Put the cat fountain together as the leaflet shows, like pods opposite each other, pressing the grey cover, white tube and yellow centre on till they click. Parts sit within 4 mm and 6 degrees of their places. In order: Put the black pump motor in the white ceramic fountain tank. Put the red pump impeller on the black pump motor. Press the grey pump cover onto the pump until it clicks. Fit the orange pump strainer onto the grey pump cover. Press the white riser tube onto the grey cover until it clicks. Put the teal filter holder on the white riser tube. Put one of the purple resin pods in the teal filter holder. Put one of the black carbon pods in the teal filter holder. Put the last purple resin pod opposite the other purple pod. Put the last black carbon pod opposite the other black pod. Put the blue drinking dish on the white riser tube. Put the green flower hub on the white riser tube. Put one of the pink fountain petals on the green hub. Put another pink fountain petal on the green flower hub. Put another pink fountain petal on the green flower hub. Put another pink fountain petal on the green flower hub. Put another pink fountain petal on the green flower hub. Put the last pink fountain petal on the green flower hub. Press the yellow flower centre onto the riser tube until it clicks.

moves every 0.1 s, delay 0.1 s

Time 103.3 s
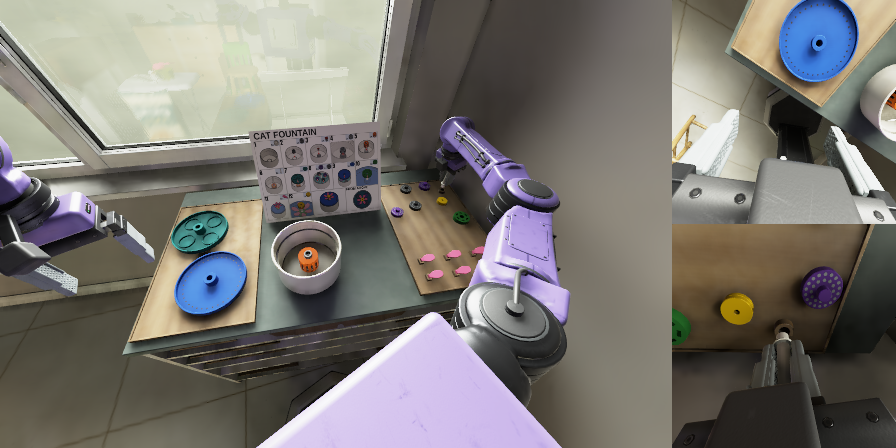C550 R600638416524596511460500591017e588581328 L408583294500600500584500554094e392524211 E468550

R437478458
R430482453
R428486451
R427488451
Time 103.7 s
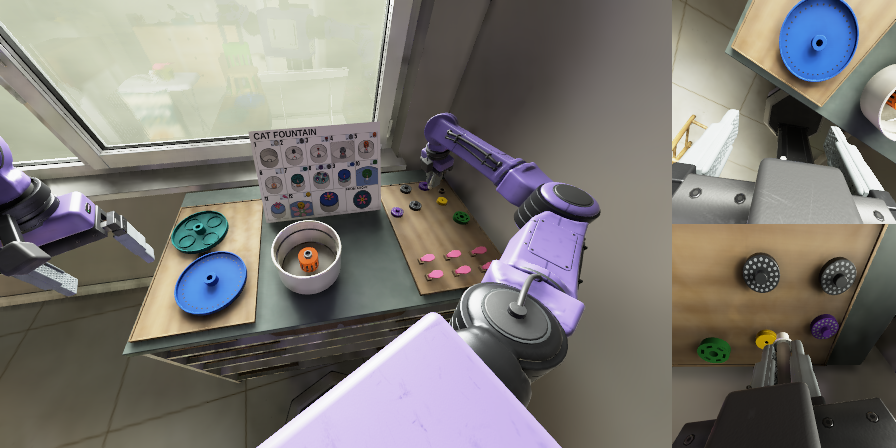C550 R581631404524596512459499591017e597578320 L408583294500600500584500554094e392524211 E468550

R427489451
R427489451
R426489451
R426489451e485502513
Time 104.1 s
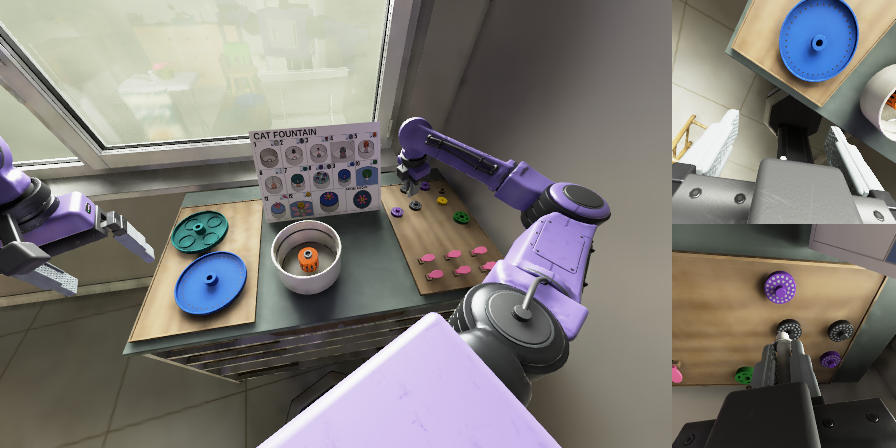C550 R558627389524596511460499591017e599577318 L408583294500600500584500554094e392524211 E468550

R426489452e480502517
R426489452e475503522
R426489452e469502525
R426489451
